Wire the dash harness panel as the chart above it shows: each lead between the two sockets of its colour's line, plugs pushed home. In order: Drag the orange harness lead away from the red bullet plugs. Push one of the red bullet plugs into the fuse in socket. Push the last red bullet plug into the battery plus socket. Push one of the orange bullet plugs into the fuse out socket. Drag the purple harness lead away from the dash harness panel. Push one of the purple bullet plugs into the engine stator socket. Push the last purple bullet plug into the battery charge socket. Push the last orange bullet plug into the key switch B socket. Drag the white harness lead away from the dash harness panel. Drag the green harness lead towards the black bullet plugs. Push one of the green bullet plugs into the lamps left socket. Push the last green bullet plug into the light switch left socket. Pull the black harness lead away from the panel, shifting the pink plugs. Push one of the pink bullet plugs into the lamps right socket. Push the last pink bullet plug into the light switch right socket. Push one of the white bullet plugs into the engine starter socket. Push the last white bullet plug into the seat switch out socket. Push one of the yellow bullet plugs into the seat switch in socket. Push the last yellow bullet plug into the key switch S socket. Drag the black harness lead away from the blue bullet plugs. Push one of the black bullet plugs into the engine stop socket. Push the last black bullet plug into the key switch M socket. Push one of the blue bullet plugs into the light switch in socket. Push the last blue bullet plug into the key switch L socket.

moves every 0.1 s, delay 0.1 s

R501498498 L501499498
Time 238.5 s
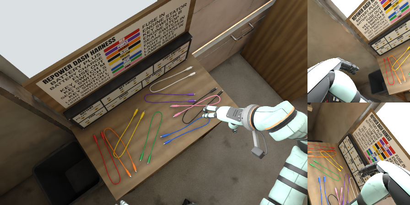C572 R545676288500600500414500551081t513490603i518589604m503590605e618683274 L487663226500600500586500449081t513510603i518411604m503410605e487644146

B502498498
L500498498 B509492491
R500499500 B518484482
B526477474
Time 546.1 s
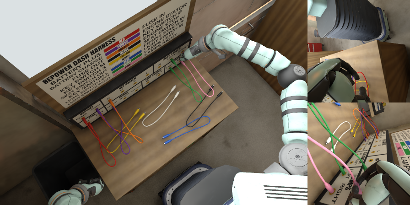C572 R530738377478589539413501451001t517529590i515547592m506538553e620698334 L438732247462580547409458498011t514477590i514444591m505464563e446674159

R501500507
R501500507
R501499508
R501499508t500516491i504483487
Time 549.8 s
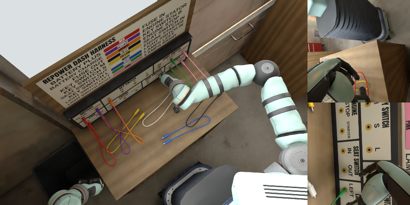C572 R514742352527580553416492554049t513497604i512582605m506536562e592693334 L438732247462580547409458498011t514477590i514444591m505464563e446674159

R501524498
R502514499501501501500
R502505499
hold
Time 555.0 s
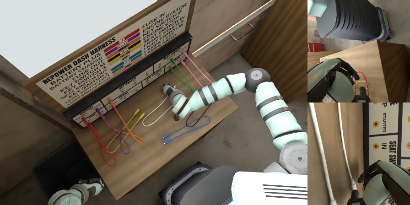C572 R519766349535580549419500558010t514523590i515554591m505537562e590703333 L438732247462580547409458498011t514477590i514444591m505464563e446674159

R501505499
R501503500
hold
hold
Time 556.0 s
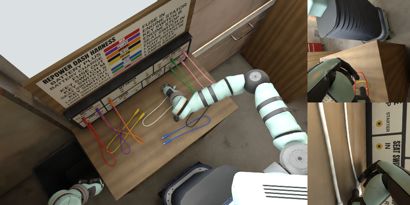C572 R518768349534580550419499558007t514525590i515554591m505536562e590705332 L438732247462580547409458498011t514477590i514444591m505464563e446674159

R502501500501500502500i500496500
R502501499501500502500i500496501
R502501500501500502500t501501501i500496501
Rt501502501i501496501
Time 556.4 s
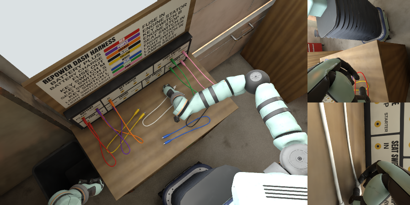C572 R518768349532580551419495558003t514528590i515551591m505536562e591706332 L438732247462580547409458498011t514477590i514444591m505464563e446674159

R502501500t501503500i501495500
Rt501499500i500499500
Rt501501499i500497498m500500499
Rt501504498i501495497m500500497
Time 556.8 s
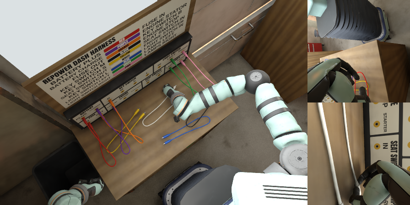C572 R518768349531580551419495558002t514528590i515549592m505536562e591706332 L438732247462580547409458498011t514477590i514444591m505464563e446674159

Rt501506498i501494497
R502500499t501507497i501493497m500500497
R502496499t502512494i502488493m500500497
R501490499500499500500t503515492i503485491
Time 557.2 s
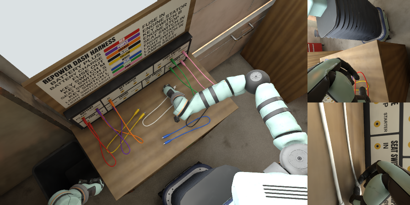C572 R519768349531580551419495558001t514529590i515548591m505536559e591706332 L438732247462580547409458498011t514477590i514444591m505464563e446674159

R499478499500498500500m500500497
R497471497499495499500t502510495i501490494e501480503
R491477492497487497500t502507497i501492496m500500497
R485485488496479495500i500492496
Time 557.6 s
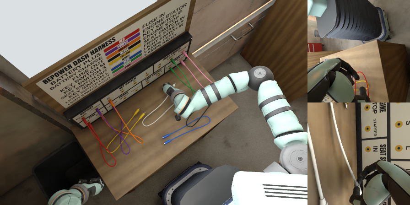C572 R517760349530580552416496555000t514529590i517548592m505536556e592701333 L438732247462580547409458498011t514477590i514444591m505464563e446674159

R482492487496476494500t502508496i499492495
R481496487496476494500t502510495i500490494m500501499
R481496487497476494500t502512494i501488493m500501499
R482496486497476494500t502513493i501487492
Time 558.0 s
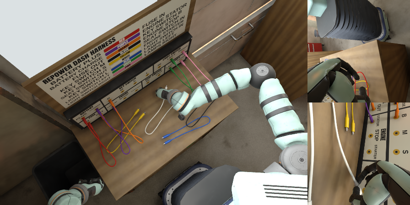C572 R508756343517581556402508519000t514529590i517548592m505537554e592696334 L438732247462580547409458498011t514477590i514444591m505464563e446674159

R482496486498476493500t503515492i501486490
R482497487498476493500t503516490i502484488
R483497487499477494500
R483498487500478494500i503484489
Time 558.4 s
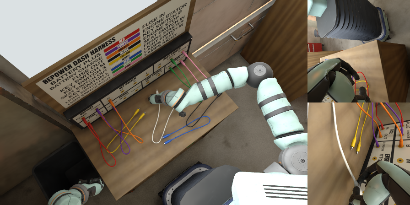C572 R500756337507581558402517487001t514529590i516548592m505537553e588692333 L438732247462580547409458498011t514477590i514444591m505464563e446674159

R484500488500478494500t503517490e483493495
R484502489501479494500
R483504494501482495500
R482507500501485496500
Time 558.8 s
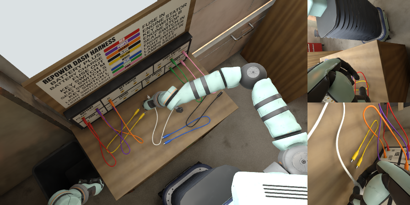C572 R491756332494581559416528454000t515530590i516547592m505537553e581689331 L438732247462580547409458498011t514477590i514444591m505464563e446674159

R483507508501490498500
R487505513501495499500
R492503512
R495501508
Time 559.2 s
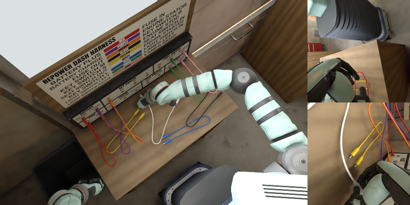C572 R483760336490581558423531444000t515530590i516547592m505537553e574693328 L438732247462580547409458498011t514477590i514444591m505464563e446674159

Rt502514492i502486490
R501498501t502510495i502490494m500501499
Rt501507497i501493496
hold
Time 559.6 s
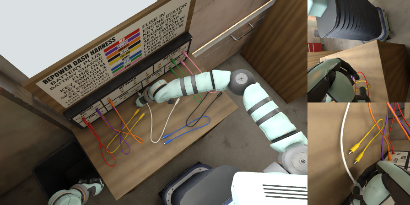C572 R482760338490580558423531444001t515529590i515547592m505538553e573694327 L438732247462580547409458498011t514477590i514444591m505464563e446674159

hold
hold
R500498500496502497500
R499497501493504495500
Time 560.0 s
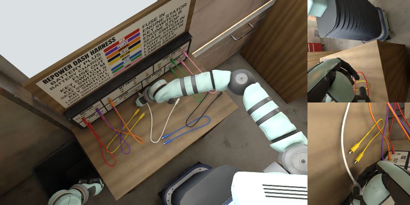C572 R482760338490581558423531444001t515529590i516547592m505538552e573694327 L438732247462580547409458498011t514477590i514444591m505464563e446674159

R498496501492505494500
R498496502492505494500
R499497502495503497500
R500498503
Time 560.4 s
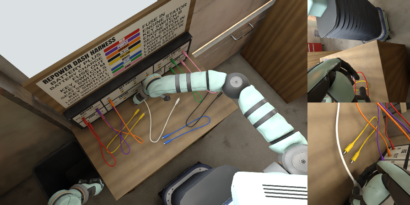C572 R481760338501588548422531445001t515529590i516547592m505538552e568695324 L438732247462580547409458498011t514477590i514444591m505464563e446674159

R500498503
R499499502
R499499503
R499498503
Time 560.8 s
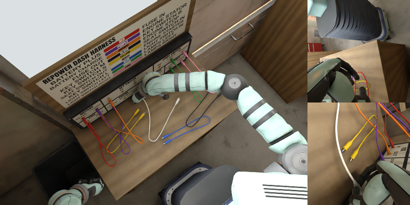C572 R480760340502588548422531446001t515529590i516547592m505538552e566696323 L438732247462580547409458498011t514477590i514444591m505464563e446674159

Rt501508496i501492495
Rt501510495i501490494
Rt501512494i501489492
Rt501513493i501487491
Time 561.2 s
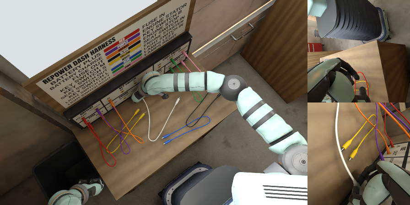C572 R480760340502588548422531446001t516529590i517547592m505538552e566696323 L438732247462580547409458498011t514477590i514444591m505464563e446674159

Rt502516491i502485489
R500498501
R500498503
R500497505
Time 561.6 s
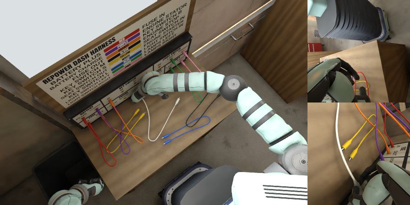C572 R479760340501588548422531445001t516529590i516547591m505538552e566696323 L438732247462580547409458498011t514477590i514444591m505464563e446674159

R500497506
R501497506
R501497507
R500498507
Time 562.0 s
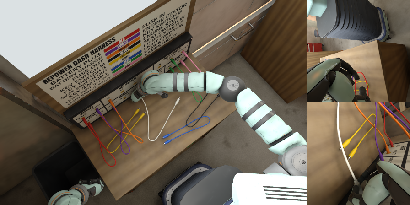C572 R479759341501588548422531445000t517530589i515548592m505538552e565696322 L438732247462580547409458498011t514477590i514444591m505464563e446674159

R499498507
R499497507t499514493
R499497508t499515492
hold
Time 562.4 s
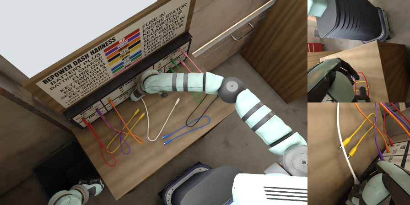C572 R478759341501588548422531445000t518531589i515548592m505538552e564697321 L438732247462580547409458498011t514477590i514444591m505464563e446674159

hold
R501498507
hold
R501499508
hold
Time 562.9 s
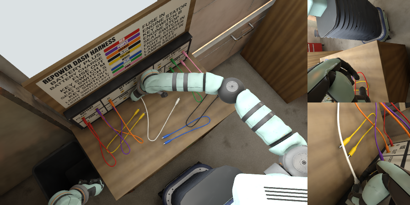C572 R478759341501588548422531445000t518531589i515548592m505538552e564697321 L438732247462580547409458498011t514477590i514444591m505464563e446674159

R501499507
hold
hold
hold
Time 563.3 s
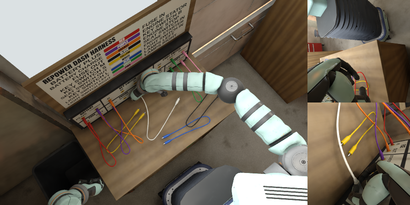C572 R478760342501588548422531445000t518531589i515548592m505538552e564698321 L438732247462580547409458498011t514477590i514444591m505464563e446674159

hold
R502498503t500507496i502491495
R504498502t500500501i500499500
Rt500499500i500501500
R503498501t500498500i499501500
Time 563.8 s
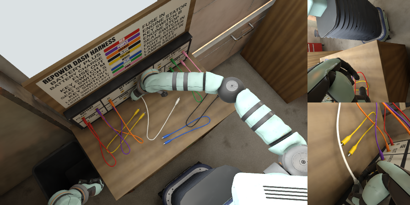C572 R479760342501588548422531445000t518531589i516549592m505538552e565697322 L438732247462580547409458498011t514477590i514444591m505464563e446674159

R503495498t500497500i500501499
R505490494t500497501i500501499
R507483488500501500500t498495501i499505499m500499504
R510479483500503501500i499505499m500499505
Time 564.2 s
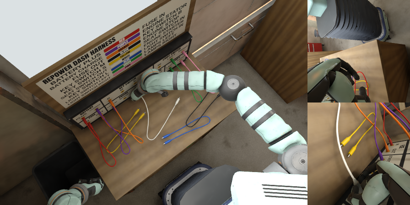C572 R479758342501588548422531446005t518528589i515552592m505538552e566696323 L437732248462580547409458498011t514477590i514444591m505464563e446674159

R516482485500508503500t497496501e516478510
R522487489500513505500i500501500m500500505
R525493493500516506500m500500505
R526498497501517506500
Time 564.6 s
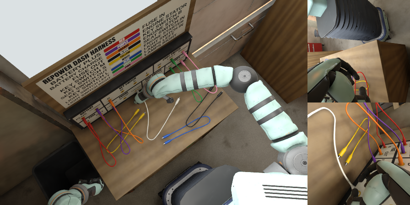C572 R485751336503587549415528455011t515524590i514557591m505537558e574686328 L438732247462580547409458498011t514477590i514444591m505464563e446674159

R525500500501517506500m500499503
R524500500502517506500
R525500499503518505500
R526499499503519505500
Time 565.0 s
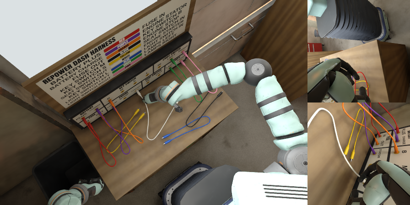C572 R495751335507587549405521476011t515523591i514556591m505537562e583682331 L438732247462580547409458498011t514477590i514444591m505464563e446674159

R528500499504520505500
R529501499504520505500
R529501499505521505500
R528500499506522505500
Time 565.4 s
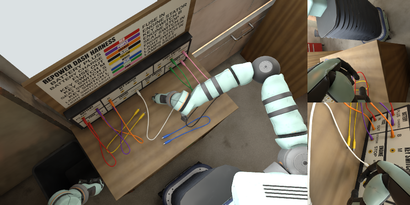C572 R508752335515585551401512510011t515523591i514556591m505536562e589682333 L438732247462580547409458498011t514477590i514444591m505464563e446674159

R528500499507521505500
R527503499506520503500
R521512500505516502500
R513519500503510501500
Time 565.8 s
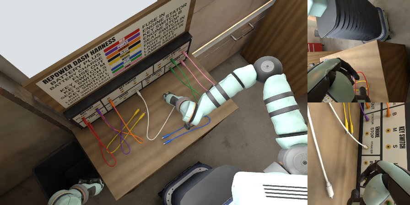C572 R520752335525582552409502541011t515523591i514556591m505536562e591683334 L438732247462580547409458498011t514477590i514444591m505464563e446674159

R507517499502505500500e493511499
R504512499e494506499
R502505499
R501501499
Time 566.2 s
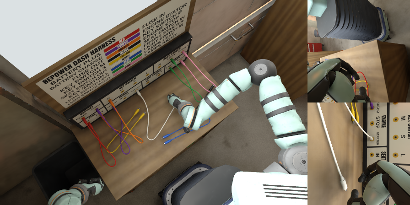C572 R524760335529580552413500549011t515523591i514556591m505536562e589688333 L438732247462580547409458498011t514477590i514444591m505464563e446674159

hold
hold
R500503499499500499500
R499507498499499499500
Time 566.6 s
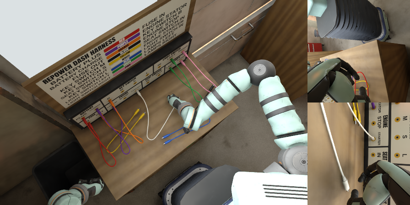C572 R524760335529580552413500549011t515523591i514556591m505536562e588688333 L438732247462580547409458498011t514477590i514444591m505464563e446674159

R499510498
R500512498500499499500
R501509499
R501506500
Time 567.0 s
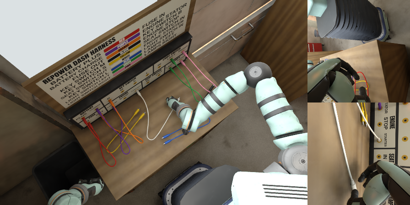C572 R523766334530580552412502548011t515523591i514556591m505536562e587692333 L438732247462580547409458498011t514477590i514444591m505464563e446674159

R502504500
R502502499
R501501499
hold
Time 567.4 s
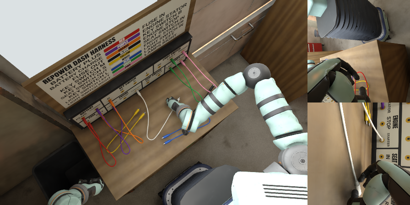C572 R523768334530580552412502548011t514523590i514556591m505536562e586693333 L438732247462580547409458498011t514477590i514444591m505464563e446674159

hold
R501500500500500501500t500505500i500495500
R501500500500500502500
R502500500501500502500
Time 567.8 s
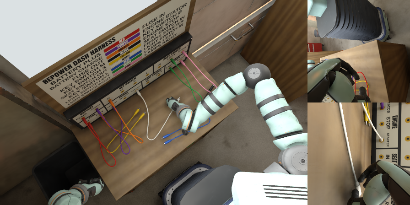C572 R523768334529580552412501548008t514525590i515555591m505536562e586694333 L438732247462580547409458498011t514477590i514444591m505464563e446674159

R502500499501500502500i501495500
R502500499501500502500
R502500500501500502500t501501500i501496500
Rt501502500i500496500
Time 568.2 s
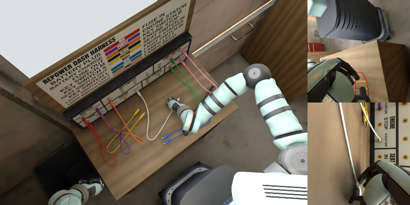C572 R523768334527580554412498548003t514528590i515550591m505536562e587694333 L438732247462580547409458498011t514477590i514444591m505464563e446674159

Rt501500500i499500500
Rt501500499i500499499
Rt501503498i501496498m500500498
Rt501505497i501494497m500500497
Rt501505498
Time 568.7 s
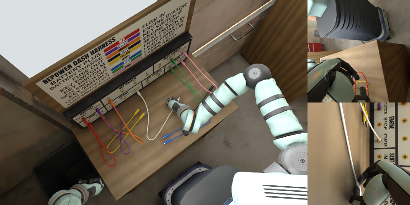C572 R523768334526580554412497548002t514528590i515549591m505536562e587695333 L438732247462580547409458498011t514477590i514444591m505464563e446674159

R502499499t501508497i501492497m500500497
R502495499t502513494i502488494m500500497
R501489500t502516492i503485491
R501479501500498500500t502513494i502488493m500500497
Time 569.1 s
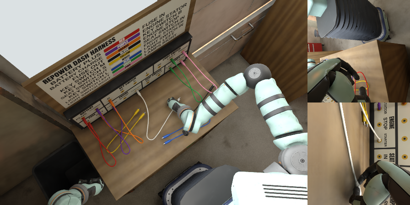C572 R523767334526580554412497548001t514528590i516548591m505536558e587694333 L438732247462580547409458498011t514477590i514444591m505464563e446674159

R500471501499496498500t502508497i500492496
R499472504497491496500t502507497m500500497e509475501
R497478506496486493500
R497486508496484491500t502509496i502491495
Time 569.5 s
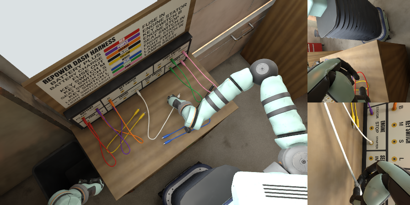C572 R522757335525580554409500541001t514529590i515548592m506536555e591686334 L438732247462580547409458498011t514477590i514444591m505464563e446674159

R497492508496483491500m500501499
R497496508496482491500t502510495i502490494m500501499
R496497508497482490500t502512494i501488493
R497498508497483490500t502513493i501487491m500501499
